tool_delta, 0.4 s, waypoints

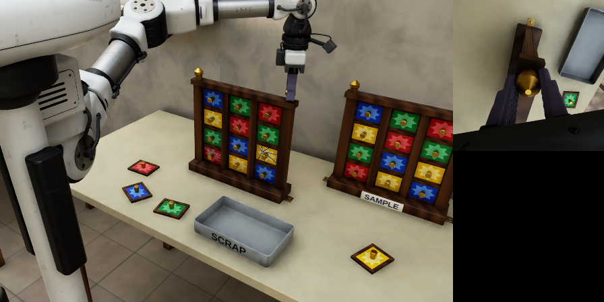R 176 365 973, 0 100 0, -10 0 -100, 26. Base. Camera 697, 1 49 87, 100 -2 0

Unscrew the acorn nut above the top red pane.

R501501500500500501515
